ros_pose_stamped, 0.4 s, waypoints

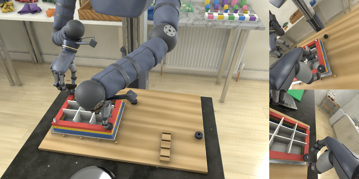R 445 -65 103, 1 1 -100, 99 -16 1, 33, tips 15 23 124, 23 71 126, 6 71 125, -10 40 65, -21 39 60. L 557 164 101, 0 0 -100, 91 42 0, 33, tips 15 -22 125, 23 -71 125, 6 -71 125, -10 -40 66, -22 -39 58. Base. Camera 994 454 635, -72 -30 -62, -37 93 -2
right_pose: {position: {x: 0.4451, y: -0.0651, z: 0.1034}, orientation: {x: 0.761, y: 0.649, z: 0.005, w: 0.000}}
right_gripper: {position: 0.0331}
right_thumb: {thumb_x: 0.0152, thumb_y: 0.0227, thumb_z: 0.1243}
right_index: {index_x: 0.0235, index_y: 0.0710, index_z: 0.1255}
right_middle: {middle_x: 0.0064, middle_y: 0.0705, middle_z: 0.1250}
right_ring: {ring_x: -0.0097, ring_y: 0.0402, ring_z: 0.0652}
right_little: {little_x: -0.0215, little_y: 0.0393, little_z: 0.0595}
left_pose: {position: {x: 0.5574, y: 0.1642, z: 0.1007}, orientation: {x: 0.537, y: 0.844, z: 0.000, w: 0.001}}
left_gripper: {position: 0.0332}
left_thumb: {thumb_x: 0.0155, thumb_y: -0.0224, thumb_z: 0.1246}
left_index: {index_x: 0.0234, index_y: -0.0707, index_z: 0.1251}
left_middle: {middle_x: 0.0065, middle_y: -0.0706, middle_z: 0.1253}
left_ring: {ring_x: -0.0098, ring_y: -0.0404, ring_z: 0.0657}
left_little: {little_x: -0.0218, little_y: -0.0395, little_z: 0.0584}
base: {forward: 0.0000, left: 0.0000, turn_left: 0.000}

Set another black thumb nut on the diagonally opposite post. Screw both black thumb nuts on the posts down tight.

right_pose: {position: {x: 0.4452, y: -0.0651, z: 0.1073}, orientation: {x: 0.760, y: 0.650, z: 0.004, w: 0.000}}
right_gripper: {position: 0.0334}
right_thumb: {thumb_x: 0.0153, thumb_y: 0.0227, thumb_z: 0.1243}
right_index: {index_x: 0.0234, index_y: 0.0710, index_z: 0.1256}
right_middle: {middle_x: 0.0064, middle_y: 0.0706, middle_z: 0.1250}
right_ring: {ring_x: -0.0097, ring_y: 0.0403, ring_z: 0.0654}
right_little: {little_x: -0.0214, little_y: 0.0395, little_z: 0.0589}
left_pose: {position: {x: 0.5575, y: 0.1642, z: 0.1055}, orientation: {x: 0.534, y: 0.845, z: -0.001, w: -0.001}}
left_gripper: {position: 0.0346}
left_thumb: {thumb_x: 0.0151, thumb_y: -0.0222, thumb_z: 0.1244}
left_index: {index_x: 0.0234, index_y: -0.0707, index_z: 0.1250}
left_middle: {middle_x: 0.0056, middle_y: -0.0704, middle_z: 0.1252}
left_ring: {ring_x: -0.0098, ring_y: -0.0398, ring_z: 0.0663}
left_little: {little_x: -0.0217, little_y: -0.0395, little_z: 0.0588}
base: {forward: 0.0001, left: 0.0000, turn_left: -0.001}
